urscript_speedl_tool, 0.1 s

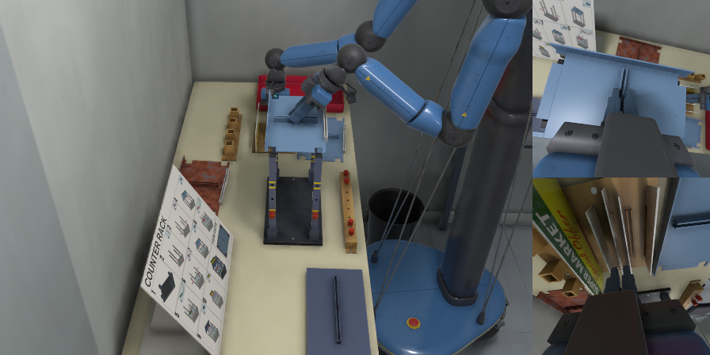R 25 1166 1732, -2 96 -27, 100 1 -4, 9. L 75 902 1379, -61 79 3, 5 0 100, 10. Base. Camera 1246, 0 63 78, 100 0 0

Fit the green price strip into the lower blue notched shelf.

speedl(in_tool([0.010, -0.003, 0.014, -0.02, 0.02, 0.06]), a=5) # right
rq_move(229) # right
speedl(in_tool([0.000, 0.000, 0.000, 0.00, 0.00, 0.00]), a=5) # left
rq_move(255) # left
set_base([0.000, 0.000, 0.00])
